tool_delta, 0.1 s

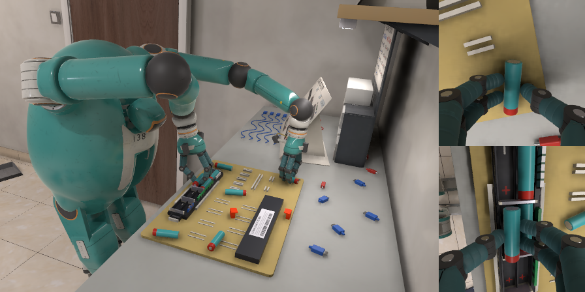R -35 511 952, 25 97 -4, 92 -25 -32, 13, tips 0 -15 145, 12 16 146, -12 14 147. L 270 525 1026, -2 100 -3, 63 4 77, 18, tips 0 19 145, 12 -17 147, -12 -17 147. Base. Camera 550, 2 38 92, 100 -6 0

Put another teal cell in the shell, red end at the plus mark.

R501500501500494499487t500515493i500490496m500487495 L500500501500500500483t500496500i500505500m500503500 B500500500
